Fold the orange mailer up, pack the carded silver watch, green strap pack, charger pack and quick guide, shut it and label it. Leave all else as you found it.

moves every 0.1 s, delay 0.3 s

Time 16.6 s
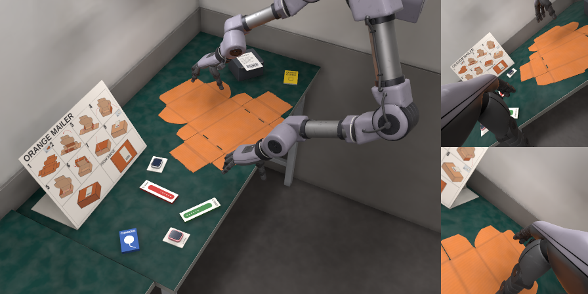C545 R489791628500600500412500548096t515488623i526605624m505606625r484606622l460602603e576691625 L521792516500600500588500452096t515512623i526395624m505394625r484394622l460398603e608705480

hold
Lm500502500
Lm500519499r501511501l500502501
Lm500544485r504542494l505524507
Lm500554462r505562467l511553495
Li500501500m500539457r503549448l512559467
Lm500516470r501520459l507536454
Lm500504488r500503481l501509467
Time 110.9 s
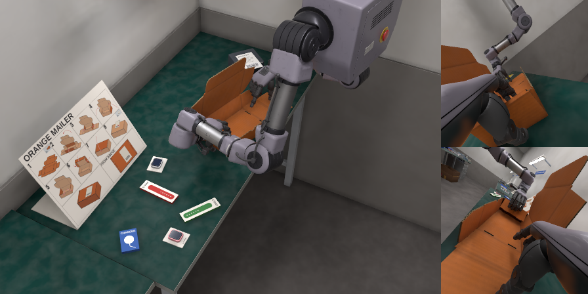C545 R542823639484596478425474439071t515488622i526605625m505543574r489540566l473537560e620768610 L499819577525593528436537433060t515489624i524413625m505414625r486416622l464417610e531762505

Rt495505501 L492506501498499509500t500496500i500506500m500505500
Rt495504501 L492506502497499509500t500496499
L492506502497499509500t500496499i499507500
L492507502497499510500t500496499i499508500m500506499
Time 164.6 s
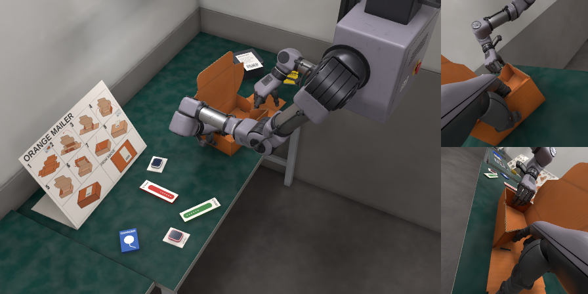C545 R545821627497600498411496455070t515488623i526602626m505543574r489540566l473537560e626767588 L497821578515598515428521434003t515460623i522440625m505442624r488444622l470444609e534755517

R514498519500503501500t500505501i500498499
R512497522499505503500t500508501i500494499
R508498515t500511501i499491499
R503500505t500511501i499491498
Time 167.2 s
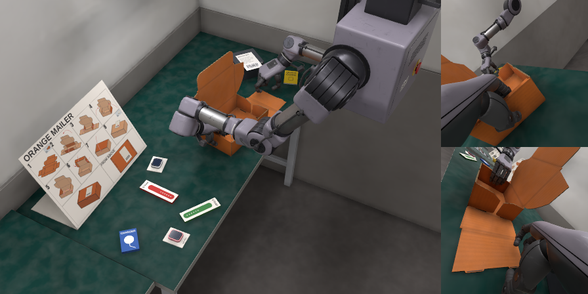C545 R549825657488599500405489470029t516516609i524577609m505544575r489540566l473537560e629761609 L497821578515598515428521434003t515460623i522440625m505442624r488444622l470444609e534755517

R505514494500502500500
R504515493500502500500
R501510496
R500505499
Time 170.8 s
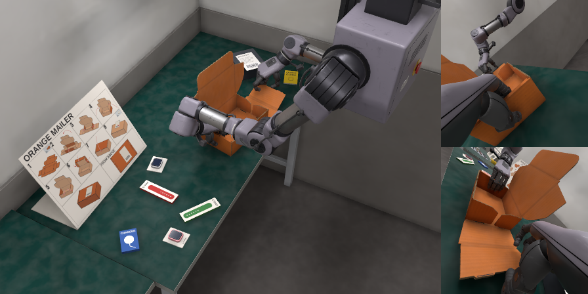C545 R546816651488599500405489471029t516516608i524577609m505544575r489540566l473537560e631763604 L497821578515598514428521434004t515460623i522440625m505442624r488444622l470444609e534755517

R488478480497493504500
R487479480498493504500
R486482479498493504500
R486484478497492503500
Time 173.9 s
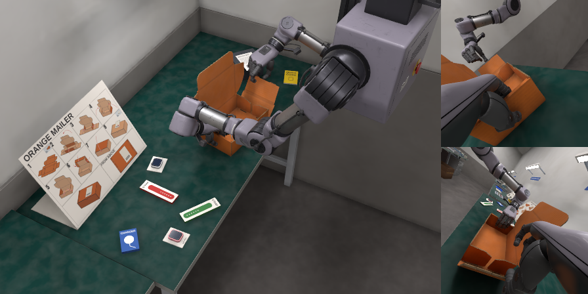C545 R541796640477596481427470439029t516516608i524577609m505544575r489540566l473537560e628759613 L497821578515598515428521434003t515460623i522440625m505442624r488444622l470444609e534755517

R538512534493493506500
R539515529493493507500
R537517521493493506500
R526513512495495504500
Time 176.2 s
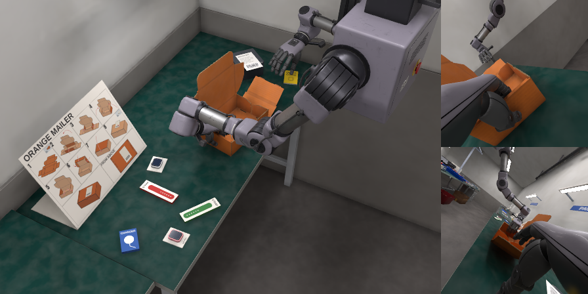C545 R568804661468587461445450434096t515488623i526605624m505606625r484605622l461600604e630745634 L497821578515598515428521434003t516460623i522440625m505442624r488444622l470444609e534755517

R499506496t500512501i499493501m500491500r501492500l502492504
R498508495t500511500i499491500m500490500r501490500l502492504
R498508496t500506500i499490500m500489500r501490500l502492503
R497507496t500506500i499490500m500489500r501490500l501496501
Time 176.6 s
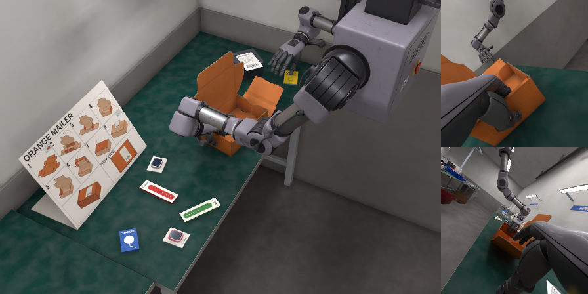C545 R567806660468586461445450434087t515498624i525600625m505600625r484601622l462596606e630745633 L497821578515598515428521434003t516460623i522440625m505442624r488444622l470444609e534755517

R497508496t500505500i499495500m500495500r500495500l501497501
R498508496500500501500i500495500m500496500r500495500l501497500
R498507496t500506500i500499500m500499500
R498507495499500500500t500501500i500499500r500499500l500499500
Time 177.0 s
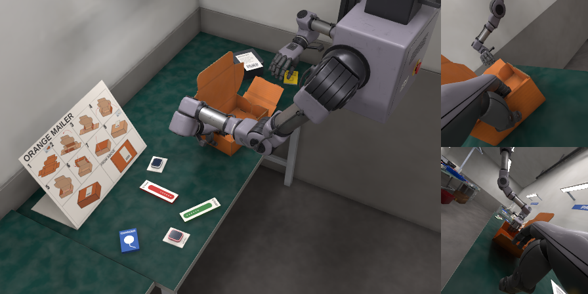C545 R566809659468586461445450434066t515507624i524588625m505588625r485589622l463589609e627746632 L497821578515598515428521434003t516460623i522440625m505442624r488444622l470444609e534755517

R498508495t500499500i500498500m500499500r500499500 Lt502478490l501502500
R498508495
R498508495500500501500i500499500l500499500
R492506489497500503500 Li499516493l502503499
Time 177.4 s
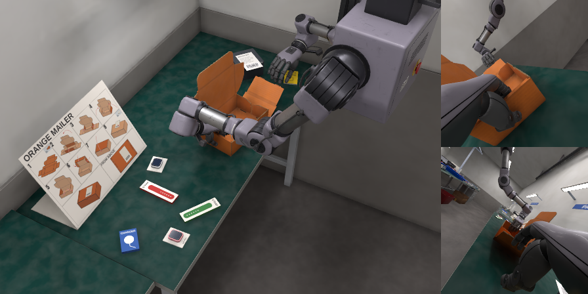C545 R565812657467586460445449434062t515509624i524586625m505586625r486586622l464586609e625747632 L497821578515598515428521434003t516460623i522440625m505442624r488444622l470444609e534755517

R486504482494500505500
R483500478493500505500 Ll502502499
R482499476493500505500
R482497475494500505500
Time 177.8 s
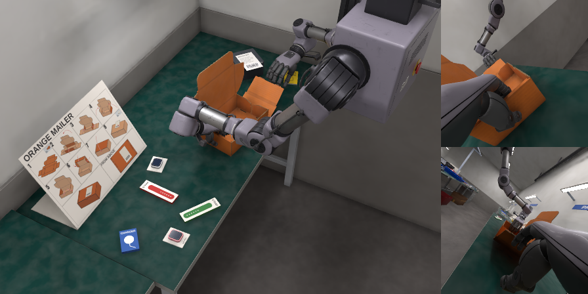C545 R562814653464583457447444436061t515509624i524585625m505584625r486586622l464585609e621747631 L497821578515598514428521434003t516460623i522441624m505442624r488444622l470445609e534755517

R483492476495500504500
R484489477495500503500
R483488477496500503500
R483488478
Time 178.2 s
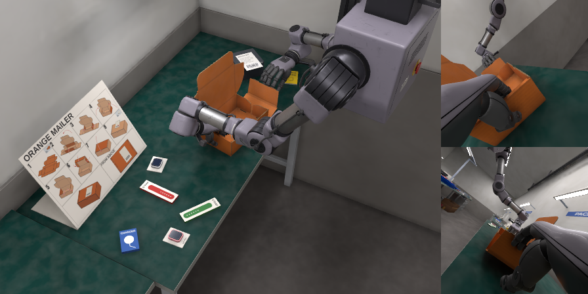C545 R554811643458575450452434442062t515508624i524585625m505586625r486586622l464585609e621751626 L497821578515598514428521434003t516460623i522441624m505443624r488444622l470445609e534755517

R483489478499500501500
R485493479
R486497481
R487499482
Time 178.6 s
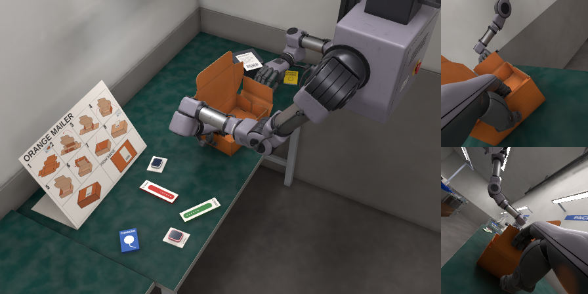C545 R546806634456572447454431444061t515508624i524584625m505585625r486586622l464585609e624755620 L497821578515598514428521434003t516460623i522441624m505443624r488444622l470445609e534755517

R487500482
R488502483501500499500
R487504483503500498500i500502500
R488507484504500497500
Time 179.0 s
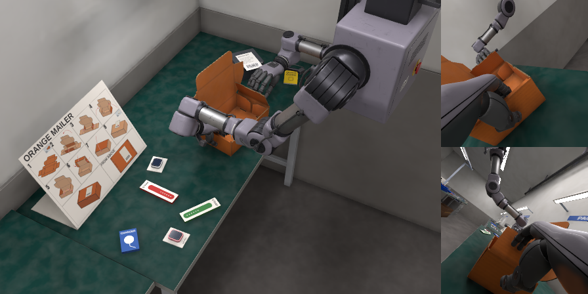C545 R541805626456572447454431444061t515508624i524584625m505585625r486586622l464585609e623758615 L497821578515598515428521434003t516460623i522441624m505443624r488444622l470445609e534755517

R489509485504500497500
R493507489
Ri500499500
hold
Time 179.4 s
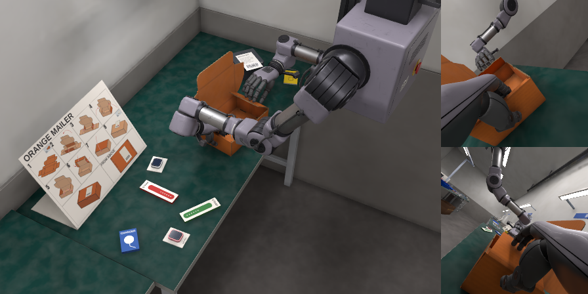C545 R535808620458576450452435441062t515508624i524586625m505584625r486586622l464585609e620760609 L497821578515598514428521434003t516460623i522441624m505443624r488444622l470445609e534755517

R501501500500500499500
R503503502
R505505504501500499500m500501501
R506507506
R505508506501500499500m500498500
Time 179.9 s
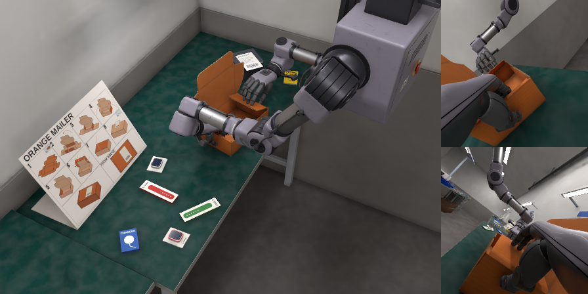C545 R535808619459577450451436441062t515508624i524585625m505586625r486586622l464585609e619760609 L497821578515598514428521434003t516460623i522441624m505443624r488444622l470445609e534755517

R503509503503500497500m500496500
R500511499505500496500
R498512496507500494500m500495499
R499511497510500492500m500495499
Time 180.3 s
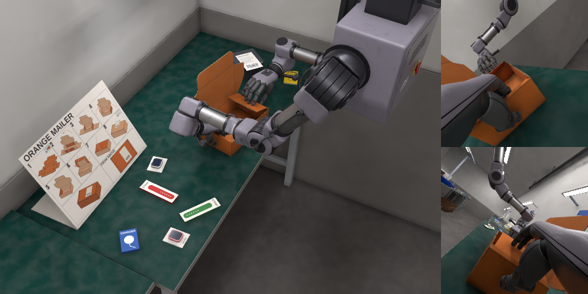C545 R537811621460578451451437440063t515508624i524585625m505589626r486586622l464585609e619760610 L497821578515598514428521434003t516460623i522441624m505443624r488444622l470445609e534755517

R499509497511500491500m500495499
R499508497511500491500
R499505498508500493500
hold
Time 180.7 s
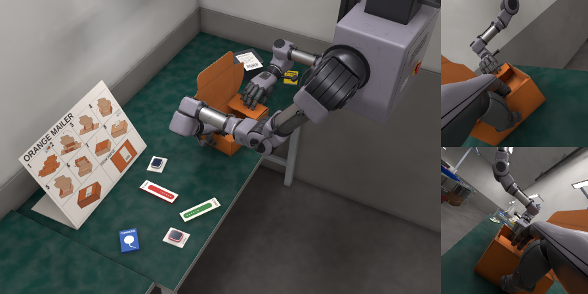C545 R536816621467586461445449434062t515508624i524586625m505586625r486586622l464585609e618762605 L497821578515598514428521434003t516460623i522441624m505443624r488444622l470445609e534755517

Rm500499501
Rm500500501
R501501500501500500500t500502500i500498500r500499500l500498500
R500502500504500499500t500504500m500499500r500495500l501496500
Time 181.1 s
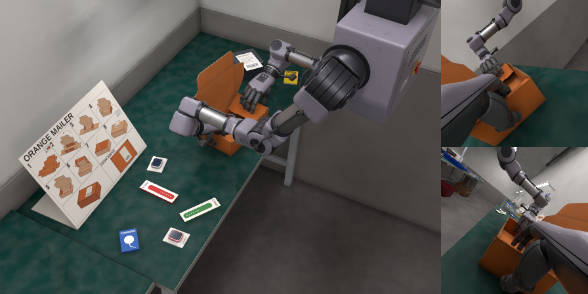C545 R536817621474591468442459430061t515508624i524585625m505584625r486586622l464585609e617762603 L497821578515598514428521434003t516460623i522441624m505443624r488444622l470445609e534755517

R499504499507500498500t500508500i500496500m500498500r501493500l501494500
R498505499509499497500t500501500i500498500m500499500r500499500l500501500
R497505499510499496500t500499500i500499500r500500499l500501500
R496504500510500497500t500498500i500498500m500498500r500502500
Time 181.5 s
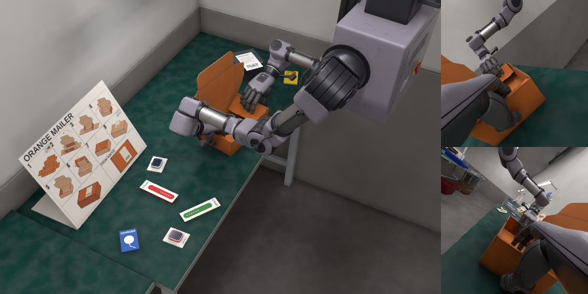C545 R536818621475593473441464428056t515512624i524584625m505584625r486581622l465581609e617763601 L497821578515598514428521434003t516460623i522441624m505443624r488444622l470445609e534755517

R496504500511501497500i500497500
R497505501511501497500i500496500m500497500
R496505501511501498500t500501500i500499500m500499500r500498500l500498500
R497504502510501498500t500503500i500498500r500495500l501496500
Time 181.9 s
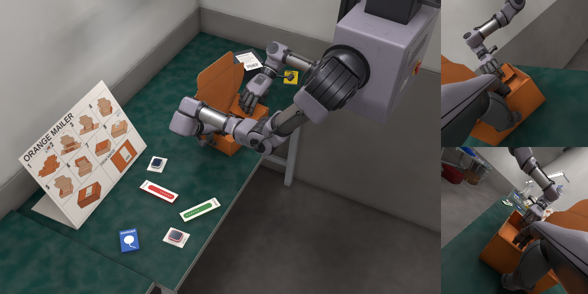C545 R534820622480597487440477423056t515512624i524584625m505583625r486583622l465582609e614764595 L497821578515598514428521434003t516460623i522441624m505443624r488444622l470445609e534755517

R497504502510501497500t500508500i500496500m500499500
R497505503510501496500r500497500
R497505503510501497500t500506499i500495500m500497500r500497500l500498500
R496505504509501497500t500504499i500494500m500496500r500496500l501497500
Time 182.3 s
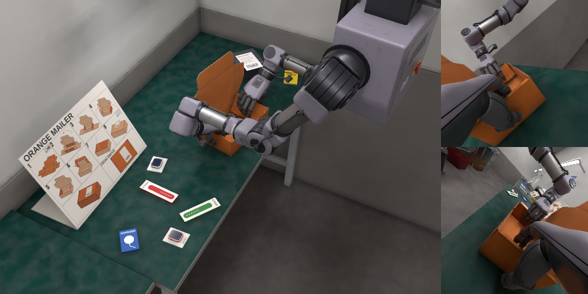C545 R533821623483599501439491422052t515515624i524583625m505582625r486579622l465579609e612765590 L497821578515598514428521434003t516460623i522441624m505443624r488444622l470445609e534755517

R496505504508501498500t500504500m500496500l501497500
R494504503507500498500t500503500i500495500m500497500r500497500l501497500
R495505502506500498500t500503500i500495500m500497500r500497500l501497500
R496503501504500499500t500503500i500495500m500497500r500497500l501497500
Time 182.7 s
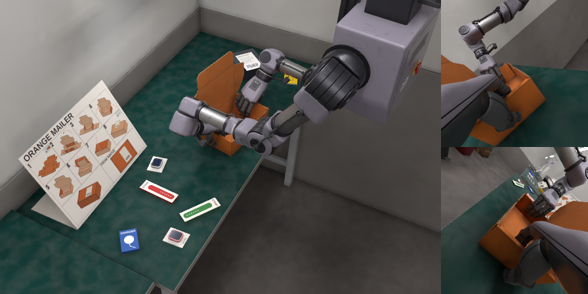C545 R531823625487598514437503422041t515522624i523579625m505578625r487575622l466575609e608764585 L497821578515598514428521434003t516460623i522440624m505443624r488444622l470445609e534755517

Rt500503500i500495500m500497500r500497500l501497500
Rt500503500i500495500m500497500r500497500l501497500
R501501501t500503499i500495499m500497499r500497500l501497500 Lt501477490i499515495m500509496
R501501501498499501500t500503499i500494499m500497499r500497500l501497500
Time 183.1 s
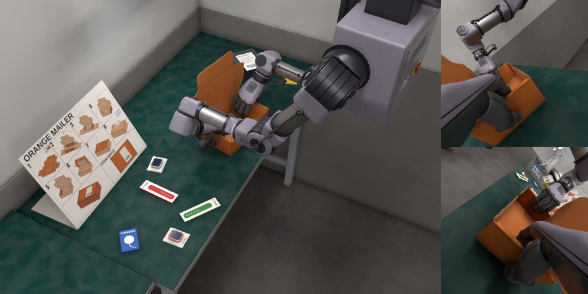C545 R529824625489597520438509422034t515526624i523576625m505575625r487571622l467572609e605764583 L497821578515598514428521434003t516460623i522441624m505443624r488444622l470445609e534755517

R502500502496499503500m500497500r500497500
R503500503495499504500t500502500r500499500
R503500502495499504500t500503500i500495500m500498500r500498499
R502500502495499503500t500504499i500494499m500497499l500499500
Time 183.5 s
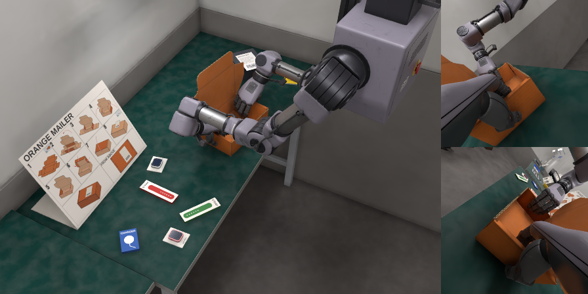C545 R529824626487598517438505422029t515529623i523573625m505572625r487569622l468568609e606764585 L497821578515598514428521434004t515460623i522440625m505442624r488444622l470445609e534755517

R502501502495499503500t501506499i499493499m500496499
R502501502495498504500t501507498i499492498m500496499l500498500
R503500502495498504500t501508498m500496499
R503500502495499504500t501508498i499492498m500496499
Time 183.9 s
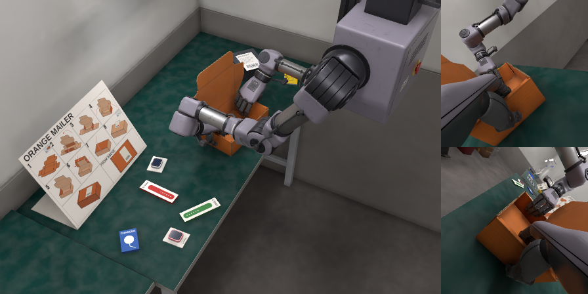C545 R529825626482598510439496421026t515530623i523572625m505571625r487568621l468567609e608764589 L497821578515598514428521434004t515460623i522440625m505442624r488444622l470445609e534755517

R503500502494499504500t501509498i499491498
R502500501494499504500t501509497m500495499r500498500
R502500502495499504500t501511497i499489498
R503501501495499504500t501512497m500494499l500499500
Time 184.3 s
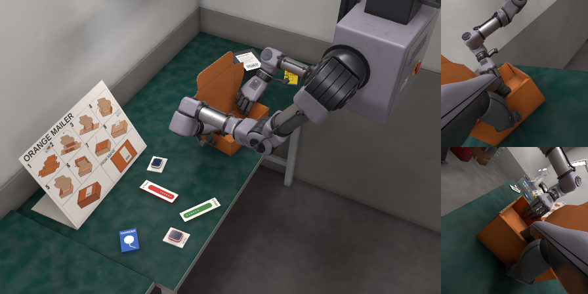C545 R530825626476597502442487420023t515532623i523571625m505570625r487568621l468566609e610764593 L497821578515598515428521434004t515460623i522440625m505442624r488444622l470445609e534755517

R502500502495498504500t501513496i499488497m500494498r500497499
R502500501496499503500t501514496i499487497m500493498r500496499l500499500
Rt501515495i499486496m500492497l500498500
Rt502516494
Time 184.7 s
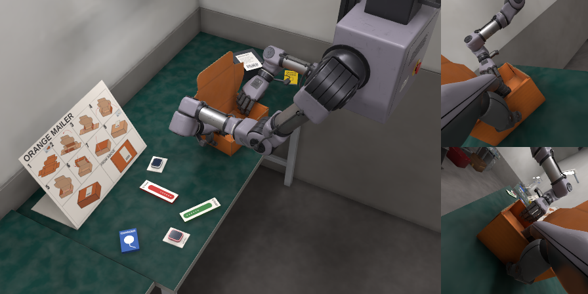C545 R530825626470595495444478420022t515533623i523570625m505569626r487568622l468565609e612763597 L497821578515598514428521434004t515460623i522440625m505442624r488444622l470445609e534755517

Rt502517494i499485496m500492497r500496499
Rt502518494l500498500
Rt502519493m500493498r500496499
Rt502520492i499487496m500493498l500498500
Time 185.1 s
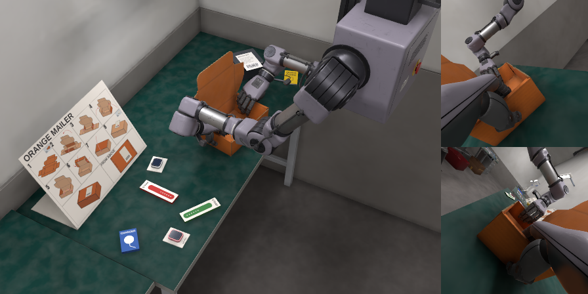C545 R530825626469595494444477420018t515534622i522568625m505567625r487566621l468565609e612763598 L497821578515598514428521434004t515460623i522440625m505442624r488444622l470445609e534755517

Rt503521492i499486496m500493498l500497499
Rt503522491i499486496l500497499
Rt503524491i499486496m500493498r500497500l500498500
R500500499
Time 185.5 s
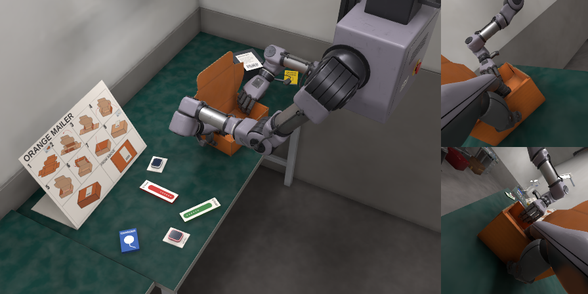C545 R530824627469595494444477420015t515535622i522565625m505565625r488565621l469563609e612763598 L497821578515598514428521434004t515460623i522440625m505443624r488444622l470445609e534755517

hold
Rr500496499l499497499
Rl499496499
Rl499497499
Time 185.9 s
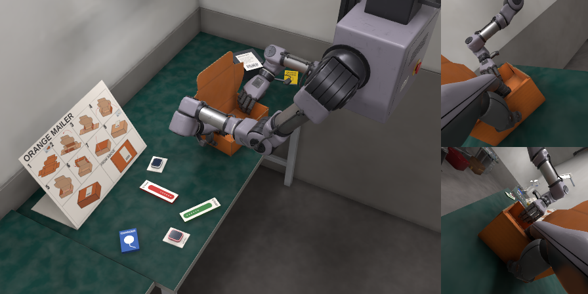C545 R530824627469595494445477420011t515537622i522563625m505563624r488563621l469563610e612763598 L497821578515598514428521434004t515460623i522440625m505443624r488444622l470445609e534755517

Rt504522490l499498500
Rl499499500
R499500498500500500500t503521491i499490497l498498500
R498500497504501496500t503516494i500493498m500498499r500498500l499498500
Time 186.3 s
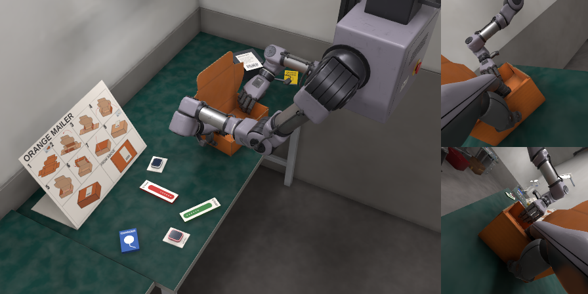C545 R530824627469595494445477420009t515537622i522562624m505562624r488562621l469562609e612763598 L497821578515598514428521434004t515460623i522440625m505443624r488444622l470445609e534755517

R497501496510503492500t502512495i500495498m500499499r500499500l498498500
R497501495514504490500t502510497m500499500l498498500
R497501495515504489500t502509497i500497499r500499500
R497501495515504488500m500500501
R497501495515504488500t502511497i500496500m500499500
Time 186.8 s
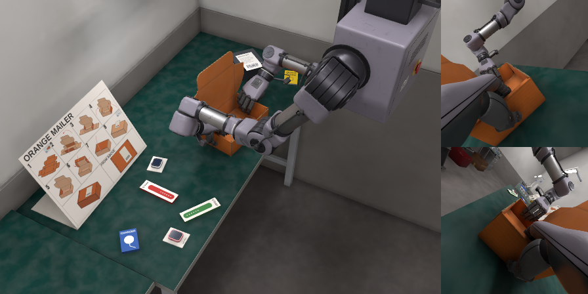C545 R530825627476597504442489420010t515537622i522562624m505562624r488562621l469561609e610764592 L497821578515598514428521434004t515460623i522440625m505443624r488444622l470445609e534755517

R498501496510503492500t501511497i500497500r500499500
hold
R501501499502501499500t501512496m500498499r500499500
Rt501511496
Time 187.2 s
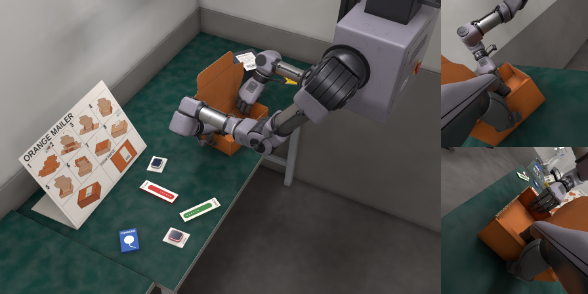C545 R530825626494597525437516424012t515535624i522561624m505562625r488561621l469561609e603764581 L497821578515598514428521434004t515460623i522440625m505442624r488444622l470445609e534755517

Ri500498500m500499500
Rt501512496
Rt502521492i500493498m500496499r500498499
Rt503527487i499490496m500494497r500497499l500499500
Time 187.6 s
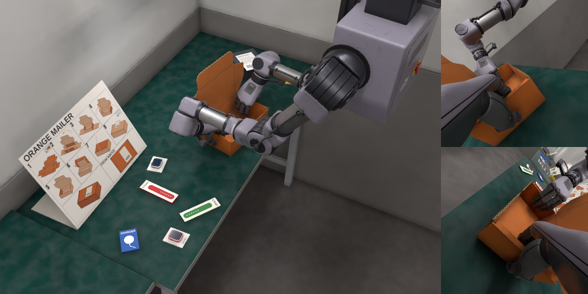C545 R530825626494596527437517425012t515535624i522561625m505562625r488560621l469561609e603764580 L497821578515598514428521434004t515460623i522440625m505443624r488444622l470445609e534755517

R501501499498499501500t503527487
R501501499495498504500t504528488i499489497m500494498
R499500498493498505500m500495498r500498499l500499500
R499500498493498505500t504524489m500495499
R499500498493498505500m500495498l500499500 Lt503477489i499516493
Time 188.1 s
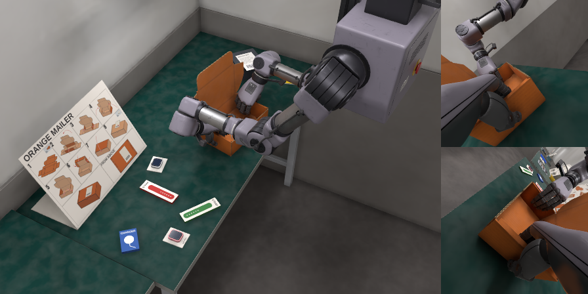C545 R530825627492597524437514423005t515539622i522559624m505559623r488559621l469560609e605764582 L497821578515598514428521434004t515460623i522441625m505443624r488444622l470445609e534755517

R500500498493498506500l500499500
R500500498492498506500
R500500498492498506500l500499500
R499500498493499505500
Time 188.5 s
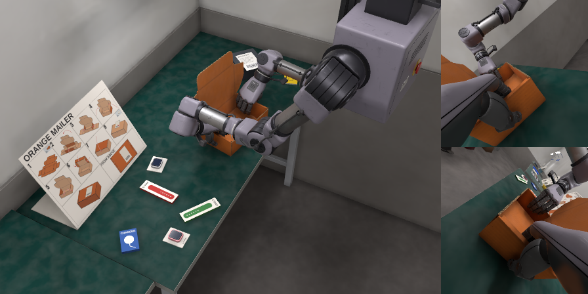C545 R530825627485598514439502421004t515540622i521559624m505559624r488559621l469559609e608764588 L497821578515598514428521434003t516460623i522441625m505443624r488444622l470445609e534755517

R499500498493499505500
R500500498492498506500l500498500
R500500498492498506500
R499500498492498506500m500494497l500497499
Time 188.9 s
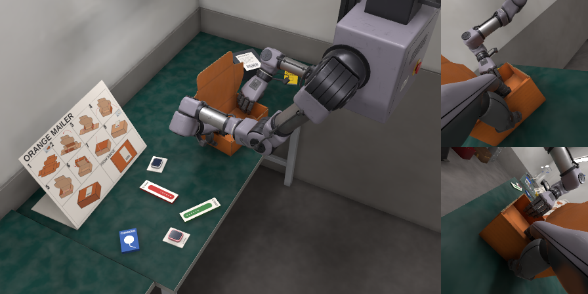C545 R530825627478597505441490420004t515540622i521559625m505559624r488559621l469559609e610764593 L497821578515598514428521434003t516460623i522441625m505443624r488444621l470445609e534755517

R499500498493499506500t504522490l500496499
R499500498495499504500
R499500497497500502500l500496499
Rl500495499
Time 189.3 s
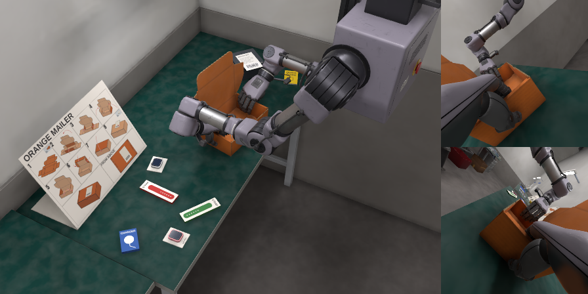C545 R531825627470595494445478420004t514540622i522559625m505559624r488560621l469561610e612763598 L497821578515598514428521434003t516460623i522441624m505443624r488444621l470445609e534755517

Rl500495499
Rl500495499
hold
Rt504520491i500492497l500495499
R499499497503501505500t504516494i500494498m500495498r500498499l500496499
R500499496509502509500t503513495i500496498m500496498l500496499
R501498496512503512500t503511496i500497499l500496499
